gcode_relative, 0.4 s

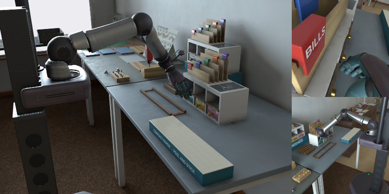R 683 116 71, 42 0 -91, -6 -100 -3, 76, tips 13 2 125, 20 93 126, 4 94 125, -12 95 121, -28 96 107. Base. Camera -43 -1217 630, 33 87 -36, 93 -36 -3

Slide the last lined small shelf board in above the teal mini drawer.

G91 G1 X-52.8 Y-0.6 Z39.9 A0.0 B0.0 C0.0 S80.2
M100 (thumb) 0.5 -1.3 0.1
M100 (index) 0.3 1.5 0.0
